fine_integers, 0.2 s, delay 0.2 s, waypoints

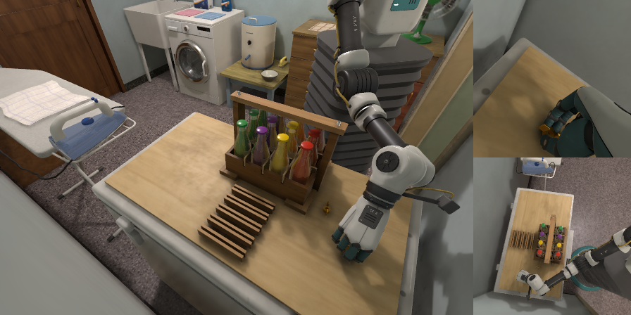R 620 -314 882, 0 1 -100, 69 -72 0, 10, tips 16 34 124, 21 59 125, 4 60 125, -13 53 122, -28 56 109. Base. Camera 816 -608 1425, -71 7 -70, 13 99 -3
62002,-31404,88153,-29099,-11698,-20,1010,1569,3445,12409,2090,5898,12538,361,6011,12546,-1281,5319,12178,-2802,5555,10912,0,0,0

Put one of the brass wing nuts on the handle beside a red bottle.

61871,-32395,94153,-27772,-14374,84,0,1569,4345,12109,2090,5199,12338,418,5534,12357,-1254,5276,12192,-2782,5624,10912,7,7,4
